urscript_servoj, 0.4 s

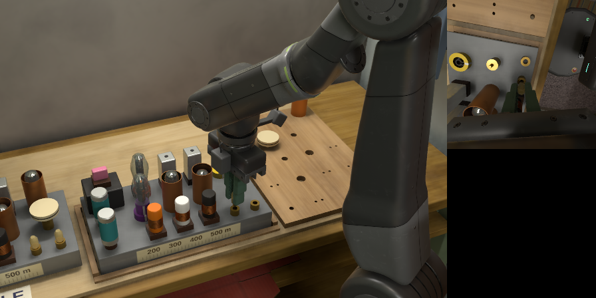R joints -21 18 109 0 53 103, 401 63 900, 0 0 -100, -99 -14 0, 12. Torso joints 375. Base. Camera -268 468 1575, 70 -40 -59, -49 -87 1
servoj([-0.3691, 0.3060, 1.9088, 0.0009, 0.9231, 1.7998])
rq_move(228)
set_torso([0.375])
set_base([0.000, 0.000, 0.0000])

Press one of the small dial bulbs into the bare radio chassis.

servoj([-0.3673, 0.3159, 1.9158, 0.0010, 0.9061, 1.7977])
rq_move(255)
